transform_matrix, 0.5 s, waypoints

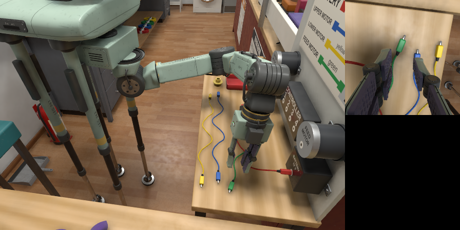R 681 -239 101, -7 -20 -98, -95 -27 13, 30. Base. Camera 658 -647 598, -29 70 -65, 94 35 -4
matrix: 0.289 -0.954 -0.074 0.681 -0.942 -0.270 -0.197 -0.239 0.168 0.127 -0.978 0.101; gripper: 0.030
base: 0.000 0.000 0.000

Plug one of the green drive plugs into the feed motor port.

matrix: -0.108 -0.994 -0.012 0.680 -0.984 0.108 -0.144 -0.245 0.145 -0.003 -0.989 0.075
